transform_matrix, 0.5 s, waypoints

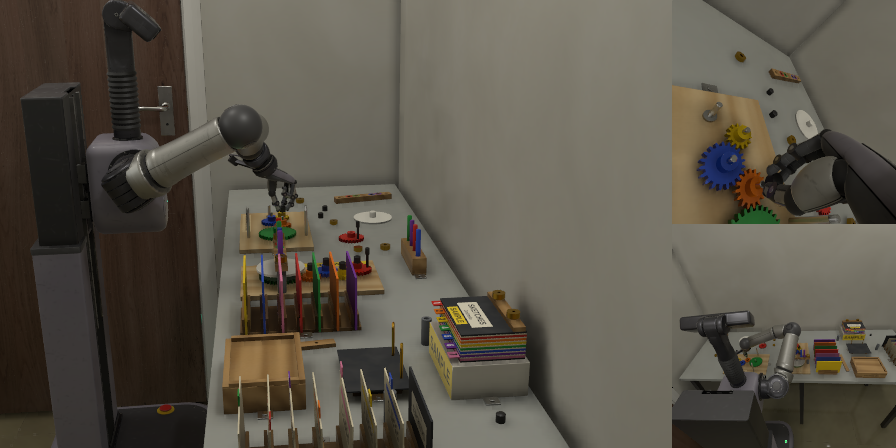R 407 107 71, 1 0 -100, 87 50 1, 7, tips 12 29 104, 21 46 105, 5 50 105, -8 36 47. Base. Camera 302 -1890 655, 12 95 -30, 99 -12 -1
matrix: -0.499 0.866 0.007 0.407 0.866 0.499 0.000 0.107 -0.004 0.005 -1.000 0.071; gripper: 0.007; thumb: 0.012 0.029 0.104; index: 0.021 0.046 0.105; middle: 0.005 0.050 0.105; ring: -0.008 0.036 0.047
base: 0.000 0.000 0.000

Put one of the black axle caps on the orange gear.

matrix: -0.499 0.867 0.007 0.406 0.867 0.499 0.000 0.108 -0.004 0.006 -1.000 0.053; gripper: 0.000; thumb: 0.013 0.038 0.101; index: 0.019 0.041 0.104; middle: 0.005 0.046 0.103; ring: -0.008 0.035 0.048
